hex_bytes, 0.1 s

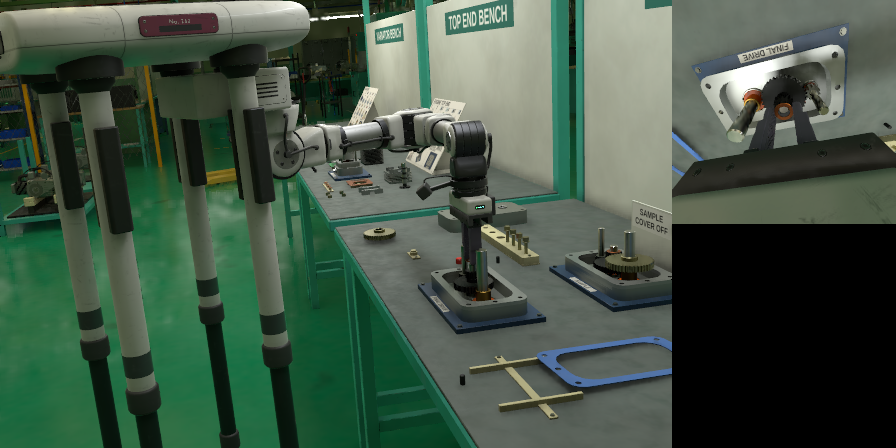R 228 396 1291, 0 100 0, -15 0 99, 25. Base. Camera 1309, -2 23 97, 100 9 0

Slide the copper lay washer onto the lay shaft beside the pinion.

800800815800800800FE4800800800
